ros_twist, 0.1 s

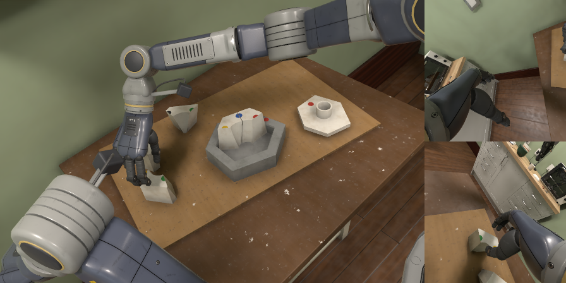R 583 -130 113, 0 0 -100, 0 100 0, 48, tips 15 15 124, 23 78 125, 6 78 125, -10 40 66, -22 39 60. L 523 174 265, 0 0 -100, -100 0 0, 96, tips 15 12 123, 21 -106 124, 4 -106 125, -13 -107 122, -28 -104 102. Base. Camera 184 305 755, 33 -61 -72, -93 -33 -14

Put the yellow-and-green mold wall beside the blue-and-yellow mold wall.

right_twist: {linear: {x: -0.001, y: 0.000, z: -0.005}, angular: {x: 0.00, y: 0.00, z: 0.00}}
right_gripper: {position: 0.047}
right_thumb: {thumb_x: 0.000, thumb_y: 0.000, thumb_z: 0.000}
right_index: {index_x: 0.000, index_y: 0.000, index_z: 0.000}
right_middle: {middle_x: 0.000, middle_y: 0.000, middle_z: 0.000}
right_ring: {ring_x: 0.000, ring_y: 0.000, ring_z: 0.000}
right_little: {little_x: 0.000, little_y: 0.000, little_z: 0.000}
left_twist: {linear: {x: 0.000, y: 0.000, z: 0.000}, angular: {x: 0.00, y: 0.00, z: 0.00}}
left_gripper: {position: 0.096}
left_thumb: {thumb_x: 0.000, thumb_y: 0.000, thumb_z: 0.000}
left_index: {index_x: 0.000, index_y: 0.000, index_z: 0.000}
left_middle: {middle_x: 0.000, middle_y: 0.000, middle_z: 0.000}
left_ring: {ring_x: 0.000, ring_y: 0.000, ring_z: 0.000}
left_little: {little_x: 0.000, little_y: 0.000, little_z: 0.000}
cmd_vel: {linear: {x: 0.000, y: 0.000}, angular: {z: 0.00}}
